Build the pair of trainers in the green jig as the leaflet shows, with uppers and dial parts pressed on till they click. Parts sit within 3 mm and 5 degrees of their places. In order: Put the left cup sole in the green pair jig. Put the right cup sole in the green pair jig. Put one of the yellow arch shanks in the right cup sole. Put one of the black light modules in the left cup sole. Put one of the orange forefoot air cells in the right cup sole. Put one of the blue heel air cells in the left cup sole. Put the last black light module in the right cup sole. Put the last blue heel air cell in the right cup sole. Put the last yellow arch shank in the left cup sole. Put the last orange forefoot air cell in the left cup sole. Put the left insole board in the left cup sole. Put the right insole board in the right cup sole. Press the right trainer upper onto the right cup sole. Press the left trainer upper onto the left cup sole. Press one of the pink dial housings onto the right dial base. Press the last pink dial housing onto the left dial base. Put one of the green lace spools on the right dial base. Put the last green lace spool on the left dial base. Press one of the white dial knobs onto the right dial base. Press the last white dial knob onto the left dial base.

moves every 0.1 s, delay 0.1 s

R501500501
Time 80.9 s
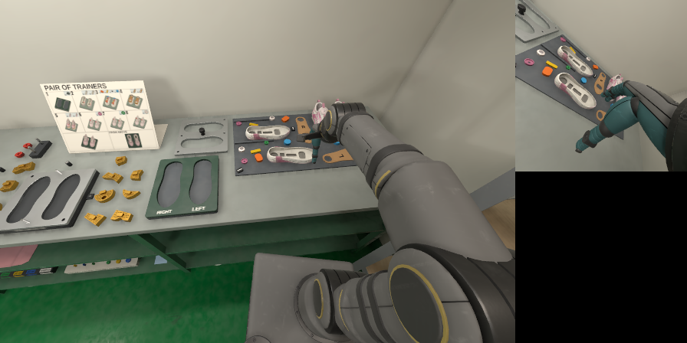C552 R547609353500600500509500600081t513490603i518589604m503590605e545548250 E506552

E490498
E467492
E442486
E431484
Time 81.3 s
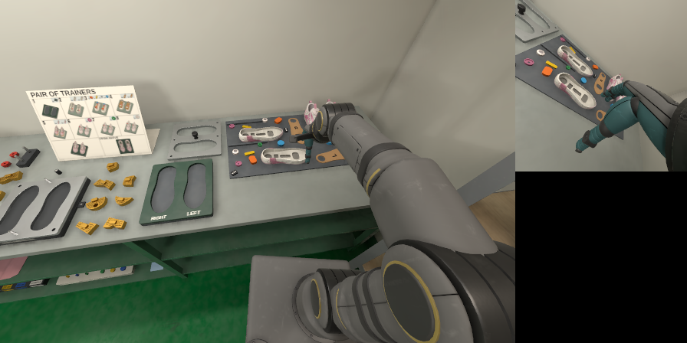C551 R538609356500600500502500600081t513490603i518589604m503590605e544549253 E502551

E443487
hold
hold
hold
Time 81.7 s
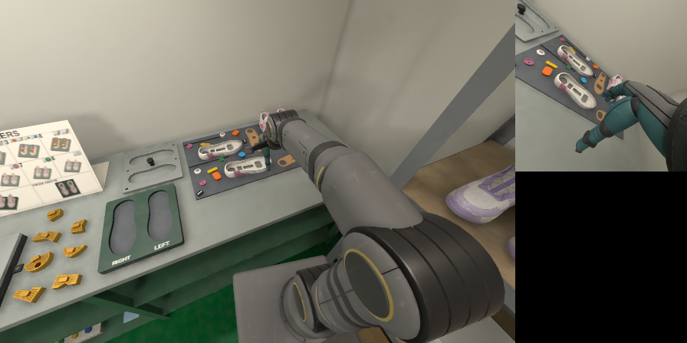C548 R508611360500600500480500598081t513490603i518589604m503590605e537550260 E489548

hold
hold
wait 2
B501504502
B505513507
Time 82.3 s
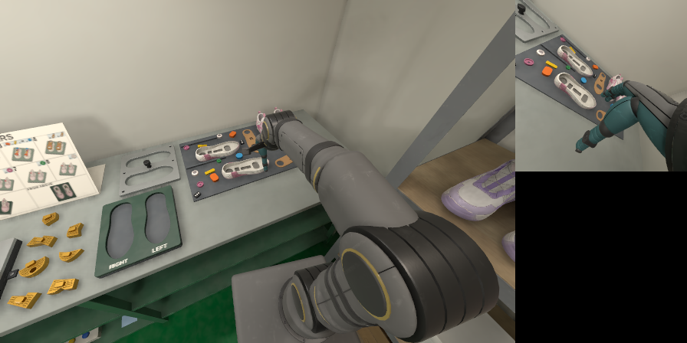C548 R507611360500600500479500598081t513490603i518589604m503590605e537550261 E488548

B510526515
B515538521
B518548527
B520554531
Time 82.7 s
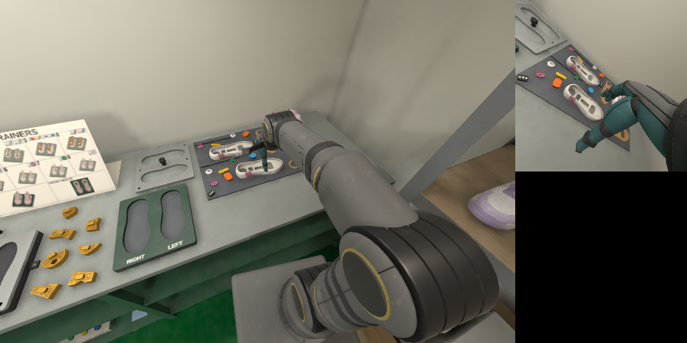C548 R507611360500600500479500598081t513490603i518589604m503590605e539550260 E488548

R499500500 B521558532
B521559532
B520556531
B518549528
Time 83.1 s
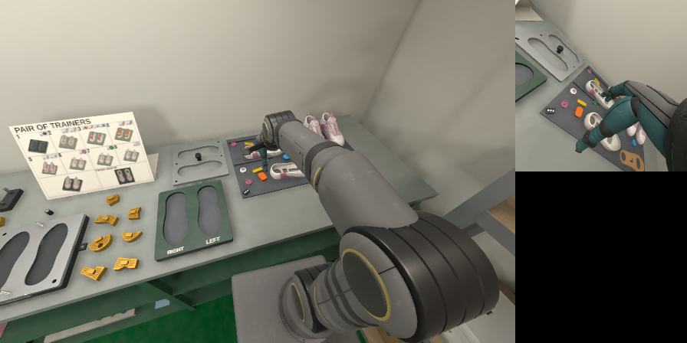C548 R507611360500600500479500598081t513490603i518589604m503590605e538550261 E488548

B515540523
B511528516
B506515509
hold
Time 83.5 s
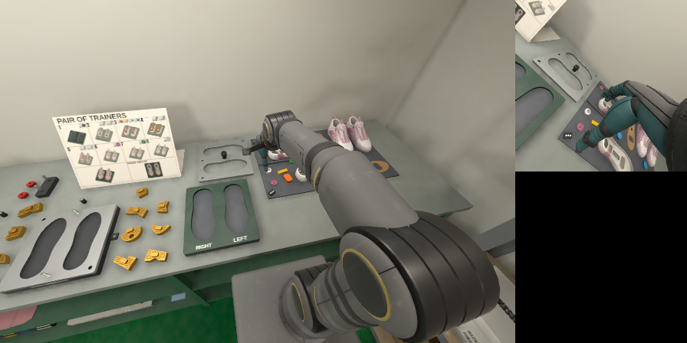C548 R508611360500600500479500598081t513490603i518589604m503590605e539550260 E488548

hold
hold
hold
hold
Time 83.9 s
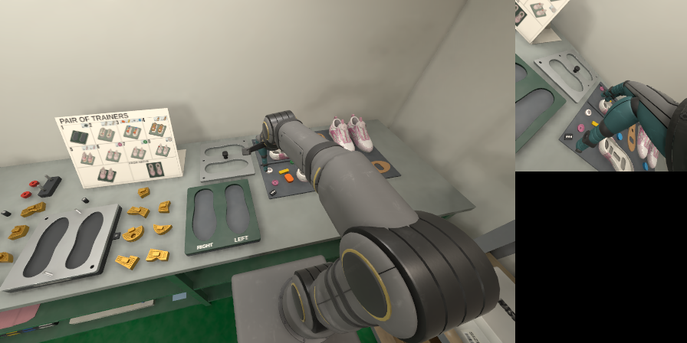C548 R507611360500600500479500598081t513490603i518589604m503590605e537550261 E488548

R501504501e500504500
R501511501e500511500
R501520501e500519500
R501527501e500524501
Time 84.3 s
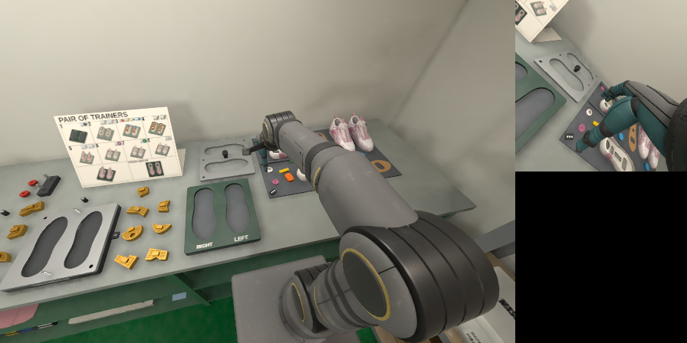C548 R507611360500600500479500598081t513490603i518589604m503590605e537549261 E488548

R500531500e500526501
R500529500e500526500
R500527500e500525500
R501524501e500525500
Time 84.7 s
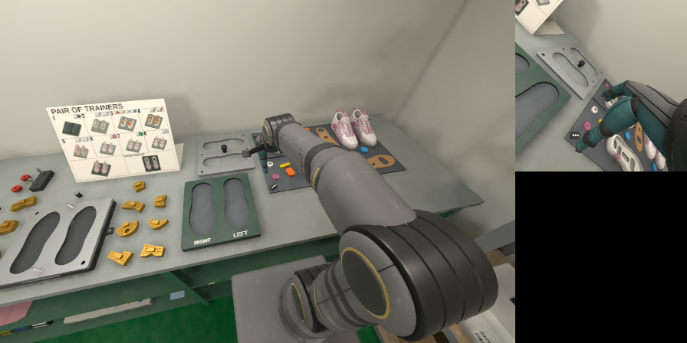C548 R507612360500600500479500598081t513490603i518589604m503590605e537549261 E488548

R501524501e500525500
R500525501e500525500
R500524501e500525500
R500519501e500525499
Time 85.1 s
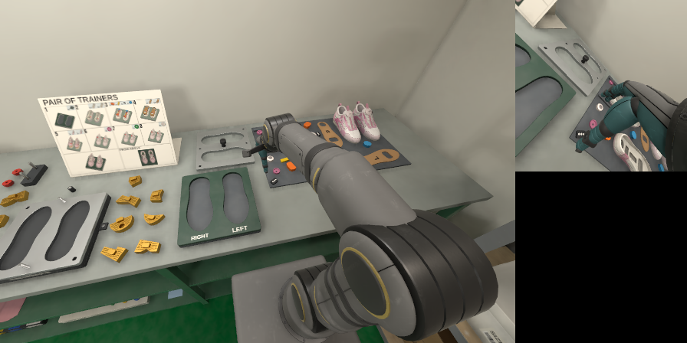C548 R507612360500600500479500598081t513490603i518589604m503590605e537550261 E488548

R501511501e500518499
R501504500
hold
hold
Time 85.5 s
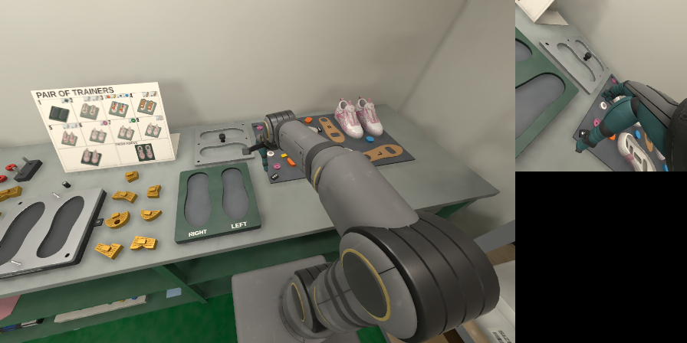C548 R507610360500600500479500598081t513490603i518589604m503590605e537550261 E488548

hold
R508502508t500501500i500499500m500499500
R517504516500501500500m500498500
R531507529500502500500t500507502i500496501m500497500
R542508538500503500500t500501501i500499501m500498500
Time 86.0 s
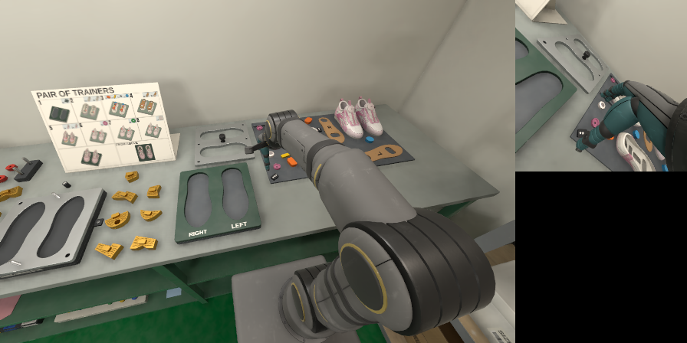C548 R510611362500600500479500598081t513491603i518588605m503589605e537550262 E488548

R551510541500503500500
R555510540500503500500
R558510536500503500500
R561510532501503500500
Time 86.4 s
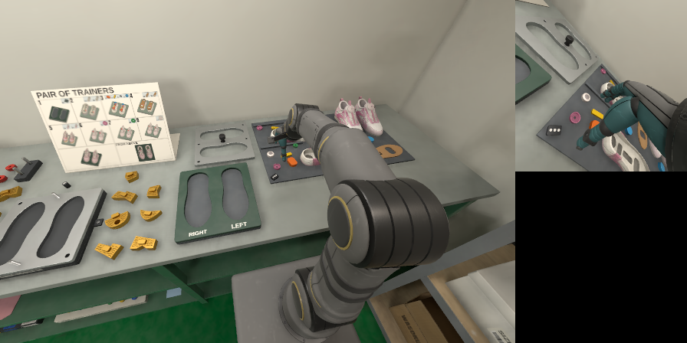C548 R526614375500600499482500598081t513492604i518587605m503587605e536550274 E488548

R563510527501503500500
R564509523501503500500
R565509519
R565510516500502500500
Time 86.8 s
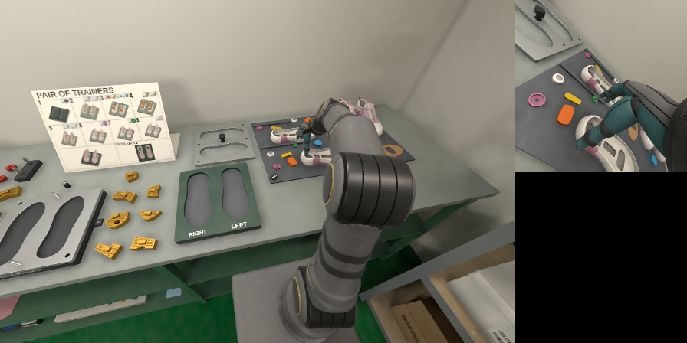C548 R548618386500600500486500599081t513492604i518587605m503587605e538553286 E488548

R559513513500502500500
R549517510500502500500
R531519506
R515519502501501499500
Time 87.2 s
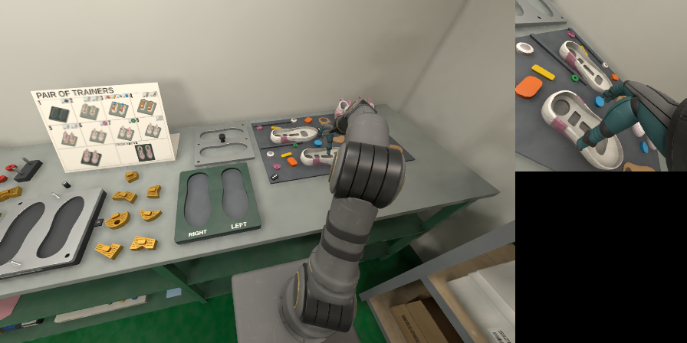C548 R569622391499600499488501599081t513492604i518587605m503587605e544558296 E488548

R503512500
hold
R499501500
hold
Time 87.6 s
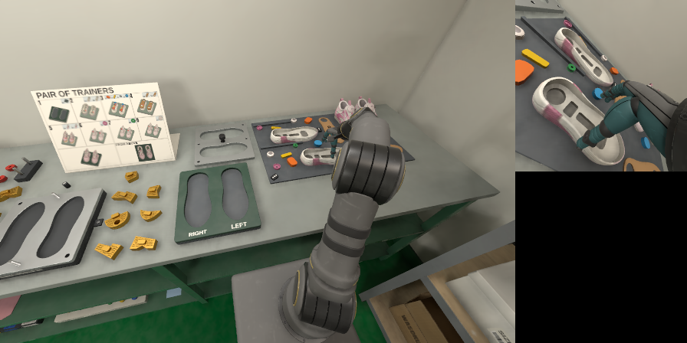C548 R573627391500600500489500599081t513492604i518587605m503587605e546559298 E488548

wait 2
R500506501
R501512502
R501517502
R501518501
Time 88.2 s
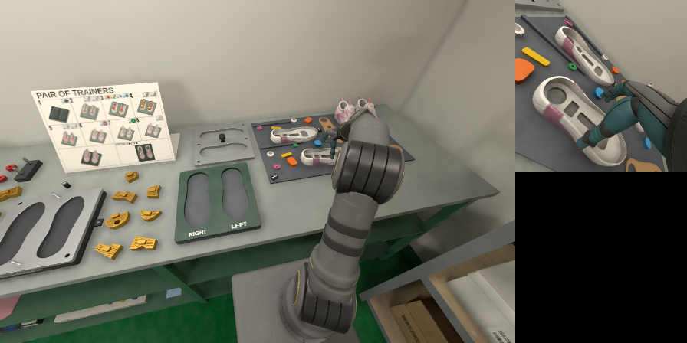C548 R573630392500600500489500599081t513492604i518587605m503587605e546560299 E488548

R500517500
R500516500
R500511500
hold
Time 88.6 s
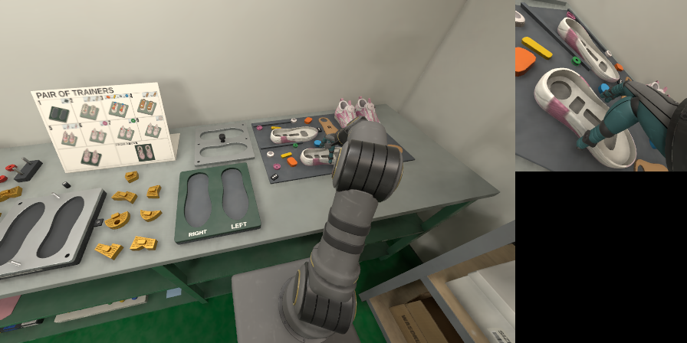C548 R573635392500600500489500599081t513492604i518587605m503587605e547561300 E488548

hold
R500500500t500505500i500497500m500497500
Rt500507500i500495500m500495500
Rt500506500i500495500m500495500
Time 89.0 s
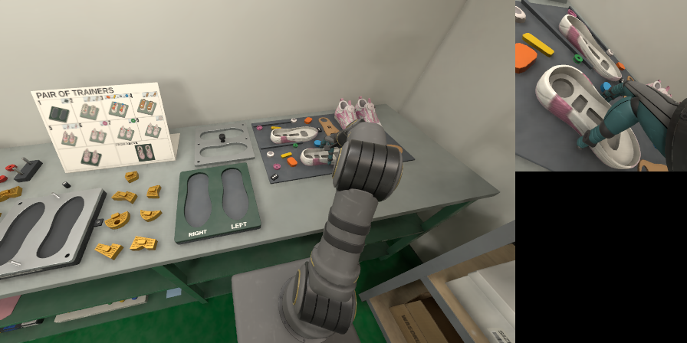C548 R573637392500600500489500599078t513495604i518584605m503585605e547561301 E488548

Rt500506500i500495500m500495500
Rt500506500i500495500m500501500
Rt500503500i500499500m500499500
Rt500507501i500497501m500498500
Rt500508501i500495501m500497500
Rt500509501i500493501m500496500
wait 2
R500497501
R499492501
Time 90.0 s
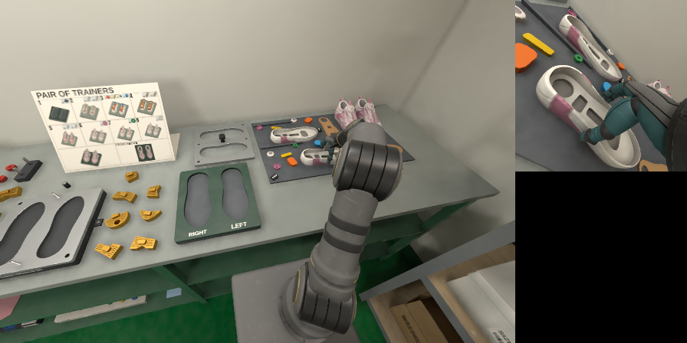C548 R573637392500600500489500599066t513502605i518579606m503581605e547561301 E488548

R494481503500503501500
R485471507500507501500
R466472515499516500500
R448479521499525500500
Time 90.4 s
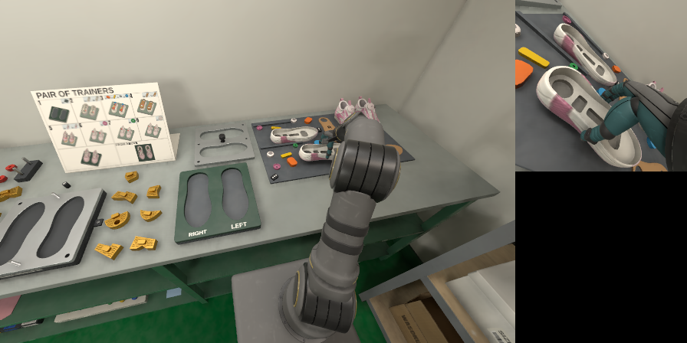C548 R570630393499600500494500600065t513502605i518578606m503581605e545560299 E488548

R433487520499531500500
R428489514500533499500
R426490502501534499500
R427490492501533499500
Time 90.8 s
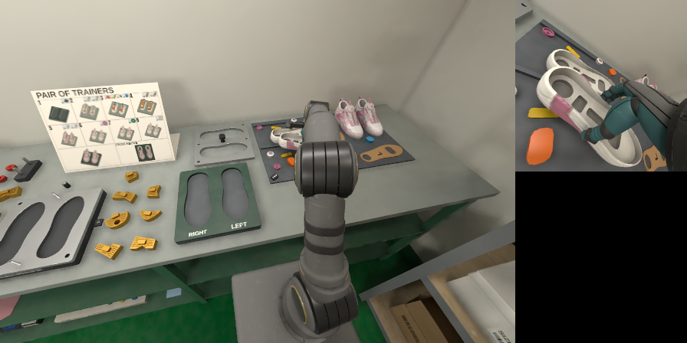C548 R547625399499600498531502595064t513503605i518578606m503580605e530559299 E488548

R429490480501532499500e447507483
R432490471500531499500
R435491463500530499500
R439492457500529499500
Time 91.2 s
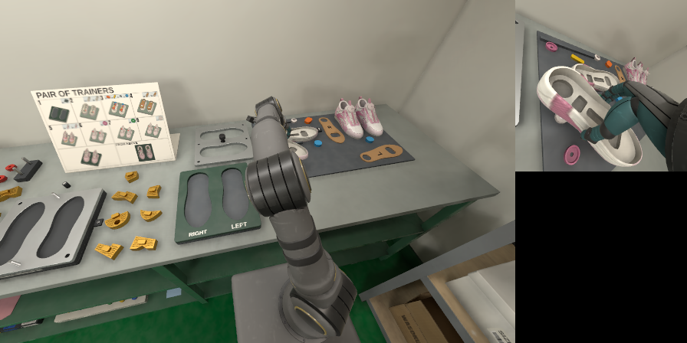C548 R522622392499600500565501576063t513503605i518578606m503580605e512561294 E488548

R443493452499527499500
R446493448499525500500
R449494445499524500500
R452494442499524500500
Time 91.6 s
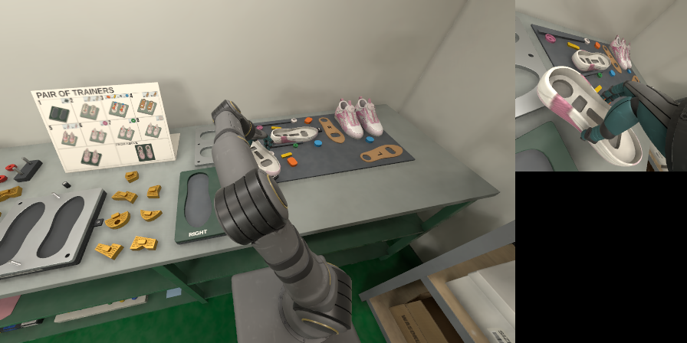C548 R501619375499600501586500550063t513503605i518578606m503580605e502563285 E488548

R456497442498523500500
R460502445498520500500
R471516459498515500500
R483527474498509500500
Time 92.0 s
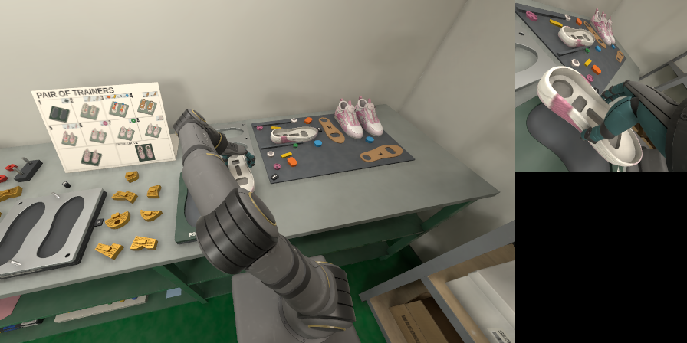C548 R484619353500600501597500524063t513503605i518577606m503580605e497564275 E488548

R494531488
R498525496
R501515499
hold
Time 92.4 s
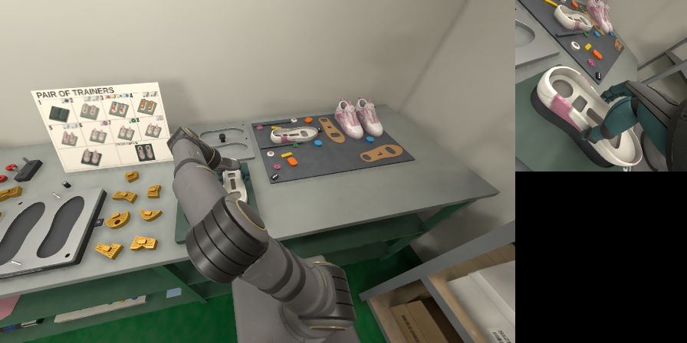C548 R482628350500600500598500521063t513504605i518577606m503580605e494566274 E488548

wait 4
R501499501
hold
R501499501
hold
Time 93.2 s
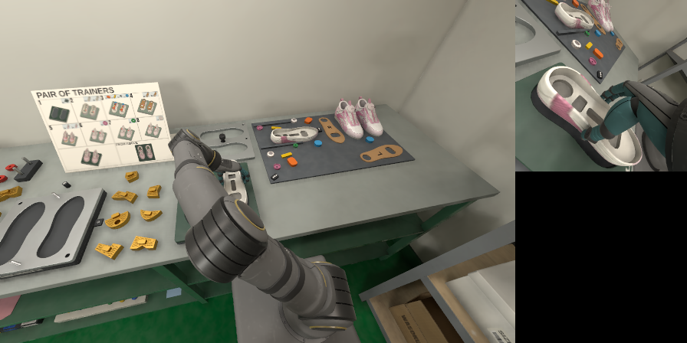C548 R482629350500600500598500521063t513504605i518577606m503580605e494566275 E488548

hold
R501505500502501500500
R501510500503501500500t501505500i499496500m500498500
R500513500503501500500
R500513501
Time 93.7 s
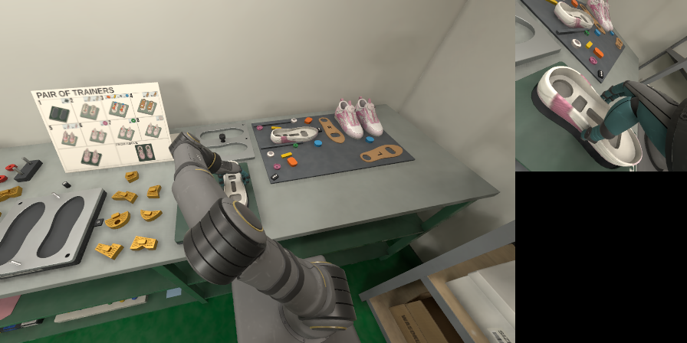C548 R483631350500600502598500520062t513504605i518577606m503580605e493566274 E488548

R501512501
R501510501
R501506500
hold
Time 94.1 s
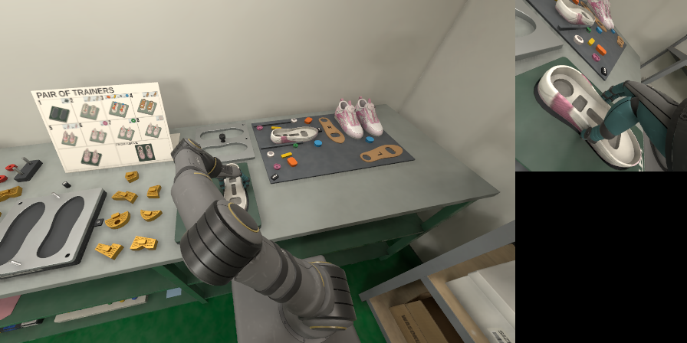C548 R482636350500600503598500519062t513504605i517577605m503579605e492567274 E488548

Rt500502500i500499500m500499500
Rt500499500i500501500m500501500
Rt500498500i500501500m500502500
Rt500498500i500502500m500503500
Rt500497500i500503500m500503500
Rt500493500i500506500m500505500
Rt500490499i500508499m500507500
Rm500505500
